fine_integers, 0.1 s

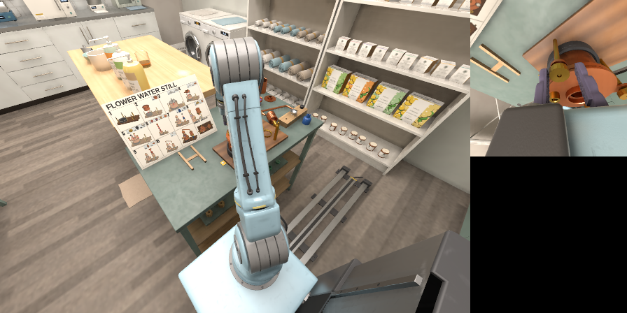R 527 -259 138, 0 0 -100, -39 -92 0, 37. Base. Camera 0 134 642, 51 -43 -75, -65 -76 0
52701,-25947,13753,-30741,6288,-44,3733,0,0,0

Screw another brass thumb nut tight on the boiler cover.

51969,-25787,13759,-31359,-957,-11,3733,0,0,0
